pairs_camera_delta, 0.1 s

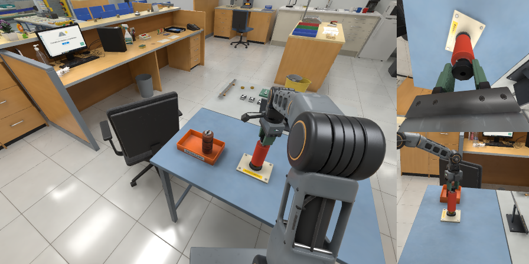R 275 25 698, 0 74 67, -4 -67 74, 38. Base. Camera 694, 0 -74 -67

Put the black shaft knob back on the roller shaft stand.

position x=+0 y=+1 z=+2 rotation rx=+0.0 ry=+20.7 rz=+19.6 grip=-38 | base forward=+0 left=+0 turn_left=+0.0
